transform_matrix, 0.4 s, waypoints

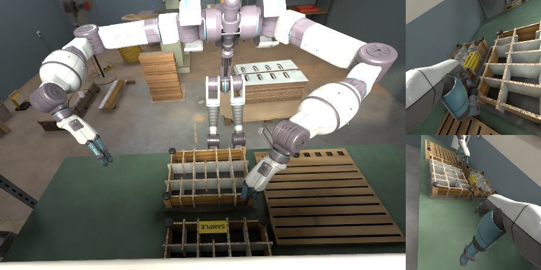R 623 -575 187, 0 0 -100, 66 75 0, 119, tips 21 -14 152, 30 130 154, 6 130 155. L 782 26 102, 0 0 -100, -70 71 0, 12, tips 24 -36 133, 26 -82 135, 8 -55 79. Base. Camera 1139 -123 772, -70 -4 -71, 1 100 -6
right matrix: -0.750 0.661 0.001 0.623 0.661 0.750 -0.005 -0.575 -0.004 -0.003 -1.000 0.187; gripper: 0.119; thumb: 0.021 -0.014 0.152; index: 0.030 0.130 0.154; middle: 0.006 0.130 0.155
left matrix: -0.710 -0.704 -0.004 0.782 -0.704 0.710 -0.001 0.026 0.004 0.002 -1.000 0.102; gripper: 0.012; thumb: 0.024 -0.036 0.133; index: 0.026 -0.082 0.135; middle: 0.008 -0.055 0.079
base: 0.000 0.000 0.000

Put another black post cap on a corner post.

right matrix: -0.750 0.661 0.000 0.624 0.661 0.750 -0.004 -0.576 -0.003 -0.003 -1.000 0.187
left matrix: -0.710 -0.705 -0.004 0.781 -0.705 0.710 -0.001 0.025 0.004 0.002 -1.000 0.100; gripper: 0.000; thumb: 0.026 -0.050 0.127; index: 0.029 -0.069 0.129
